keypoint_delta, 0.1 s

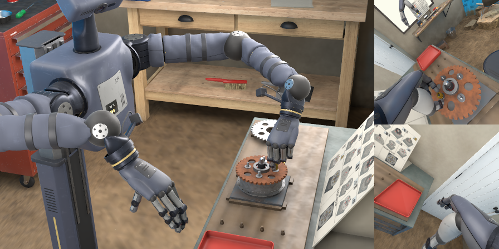R -88 720 933, 0 100 0, 91 0 -42, 96, tips 15 -12 123, 21 106 124, 4 106 125, -13 107 122, -28 104 102. L 222 852 1323, 1 100 1, 50 -1 86, 9, tips 15 -30 124, 15 -65 125, 6 -43 69, -10 -40 63, -22 -39 57. Base. Camera 1826, -2 48 88, 100 4 0

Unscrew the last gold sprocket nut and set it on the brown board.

R500500500500501499500501499 L501501500508500491489500508t500500500i500501500m500500502r500500502l500500502 B500500500
